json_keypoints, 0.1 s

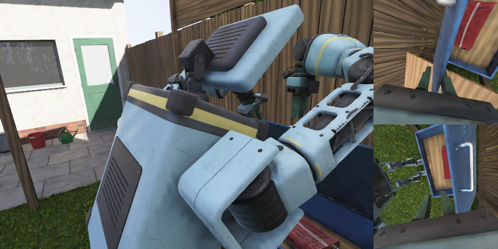R 482 -44 582, -13 0 -99, 99 0 -13, 25. L 547 192 496, 51 0 -86, -86 0 -51, 24. Base. Camera -182 -483 776, 45 85 -28, 87 -48 -6
{"right": {"points": [498.5, -43.5, 701.1, 460.2, -43.7, 585.2, 504.6, -43.8, 579.2]}, "left": {"points": [486.1, 192.2, 599.6, 528.3, 191.9, 485.1, 566.4, 191.8, 507.7]}, "base": [0.0, 0.0, 0.000]}

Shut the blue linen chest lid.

{"right": {"points": [498.7, -43.5, 701.0, 460.4, -43.8, 585.0, 504.9, -43.8, 579.0]}, "left": {"points": [460.1, 192.2, 584.0, 505.7, 192.0, 470.8, 542.9, 191.8, 494.4]}, "base": [-0.1, 0.1, 0.000]}
